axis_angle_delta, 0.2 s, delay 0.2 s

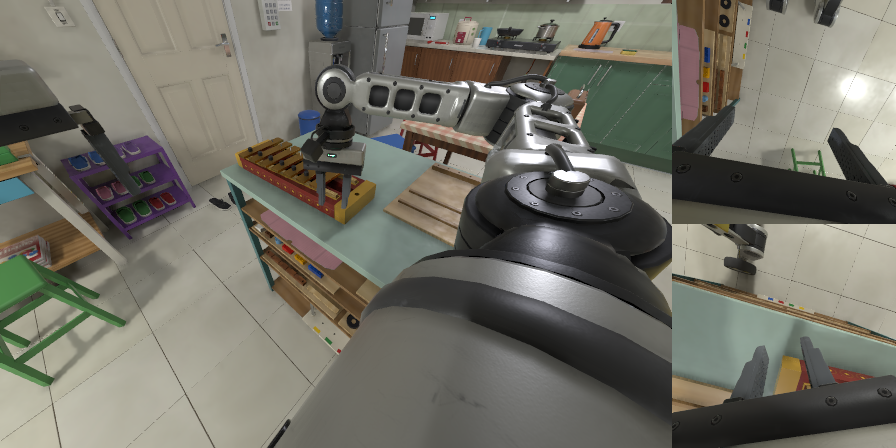R 340 -356 125, -6 12 -99, 89 45 0, 39. L 429 -21 274, 0 0 -100, 0 100 0, 110. Base. Head -51 44. Camera 93 -63 430, 45 -55 -70, -77 -63 0

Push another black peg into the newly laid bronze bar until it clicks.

right position: 0.0 0.0 0.0; rotation: -0.40 -0.92 -0.06 0.1
left position: -0.1 -0.1 0.1; rotation: -0.32 -0.92 -0.23 0.1
base: 0.0 0.0 -12.9
